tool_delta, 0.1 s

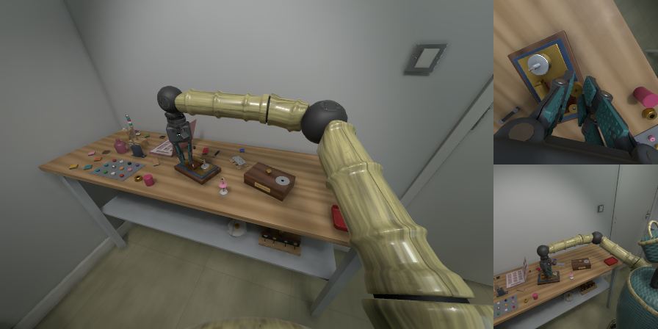R -250 368 575, 0 100 0, -96 0 -29, 17. Head -2 35. Camera 468, 0 57 82, 100 0 0

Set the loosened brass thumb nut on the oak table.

R511519506500500536494
